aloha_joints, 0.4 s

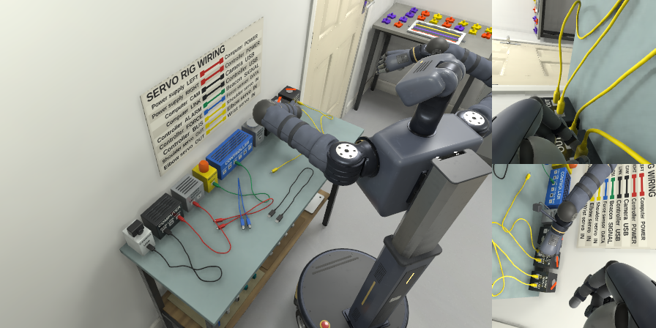R joints 95 73 -73 122 96 -54 -49, 507 -220 342, 67 -4 -74, 6 100 0, 17, tips 15 25 124, 15 69 125, 6 43 74, -10 40 66, -22 39 60. L joints 90 24 -126 81 18 -24 42, 690 101 44, 60 26 -75, -42 91 -2, 0, tips 17 -36 124, 16 -57 126, 6 -45 62, -10 -43 55, -22 -42 51. Torso joints 708. Base. Camera -531 742 1172, 64 -23 -73, -33 -94 0
[1.568, 0.426, -2.192, 1.414, 0.307, -0.421, 0.731, 0.00, 0.017, -0.036, 0.124, 0.016, -0.057, 0.126, 0.006, -0.045, 0.062, -0.010, -0.043, 0.055, -0.022, -0.042, 0.051, 1.649, 1.276, -1.280, 2.136, 1.684, -0.936, -0.852, 0.17, 0.015, 0.025, 0.124, 0.015, 0.069, 0.125, 0.006, 0.043, 0.074, -0.010, 0.040, 0.066, -0.022, 0.039, 0.060, 0.708, 0.000, 0.000, 0.000]

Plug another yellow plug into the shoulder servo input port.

[1.565, 0.423, -2.199, 1.370, 0.316, -0.388, 0.722, 0.00, 0.017, -0.065, 0.111, 0.022, -0.026, 0.110, 0.006, -0.045, 0.062, -0.010, -0.042, 0.056, -0.021, -0.041, 0.051, 1.649, 1.271, -1.282, 2.133, 1.682, -0.937, -0.851, 0.17, 0.015, 0.025, 0.124, 0.015, 0.068, 0.126, 0.006, 0.044, 0.075, -0.010, 0.040, 0.066, -0.021, 0.039, 0.060, 0.708, 0.000, 0.000, 0.000]
